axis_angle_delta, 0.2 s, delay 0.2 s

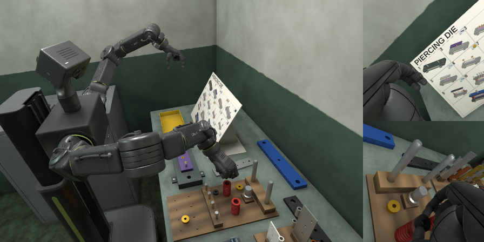R 568 -243 82, 1 0 -100, 66 -75 1, 9, tips 15 24 91, 15 53 92, 5 38 53, -9 35 47, -18 35 43. L 500 328 334, 0 0 -100, -100 0 0, 65, tips 13 0 104, 20 -78 105, 5 -78 105, -8 -34 56, -18 -33 50. Base. Camera 357 -743 680, 11 83 -54, 98 -19 -9

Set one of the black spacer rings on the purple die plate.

right position: -4.8 10.8 0.1; rotation: 0.02 0.07 1.00 11.0; gripper: 0.0; thumb: 0.1 0.6 -0.3; index: 0.1 -0.7 -0.3; middle: 0.0 0.0 0.0; ring: 0.0 0.0 0.0; little: 0.1 -0.1 0.1
left position: 0.0 0.0 0.0; rotation: -0.78 0.63 -0.02 0.1; gripper: 6.5; thumb: 0.0 0.1 0.0; index: 0.0 -0.1 0.0; middle: 0.0 0.0 0.0; ring: 0.0 0.0 -0.1; little: 0.0 0.0 -0.1
base: 0.0 0.0 0.0
